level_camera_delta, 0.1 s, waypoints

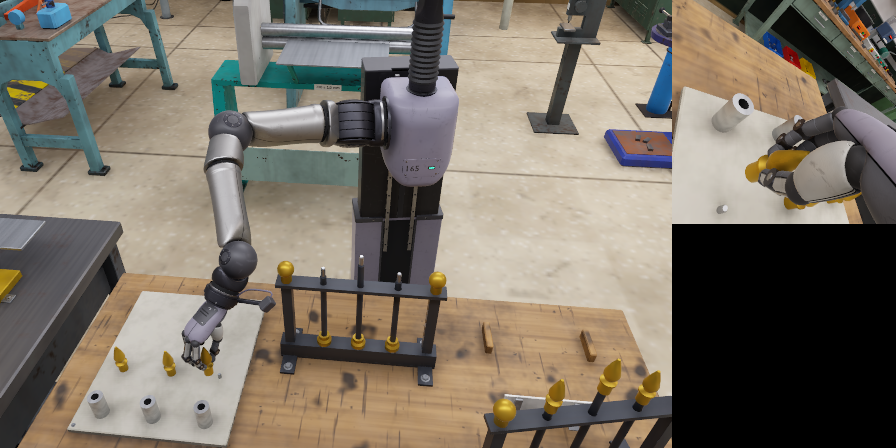R -240 825 644, -2 100 -8, -70 -7 -71, 8, tips 13 32 104, 19 54 105, 3 52 103, -8 34 56. Base. Camera 906, 0 61 79, 100 0 0

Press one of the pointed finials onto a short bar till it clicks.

R572368487468523502492t501515495i499493498m500495498r499500499 B500500500
